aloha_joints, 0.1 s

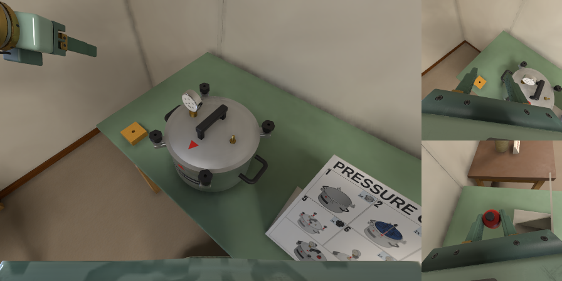R joints 73 101 -83 137 120 -151 28, 219 -547 269, -25 -66 -71, -93 36 0, 35. L joints 59 62 -32 128 91 -99 -112, 505 274 396, 71 -18 -68, -25 -97 0, 62. Torso joints 356. Base. Head 0 56. Camera 130 0 620, 56 0 -83, 0 -100 0
[1.034, 1.089, -0.566, 2.242, 1.591, -1.722, -1.950, 0.56, 1.277, 1.764, -1.453, 2.383, 2.091, -2.640, 0.494, 0.32, 0.356, 0.000, 0.000, 0.000, 0.000, 0.978]

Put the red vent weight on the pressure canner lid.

[1.034, 1.087, -0.567, 2.240, 1.591, -1.723, -1.951, 0.56, 1.332, 1.721, -1.370, 2.405, 2.073, -2.690, 0.290, 0.00, 0.356, 0.000, 0.000, 0.000, 0.000, 0.979]
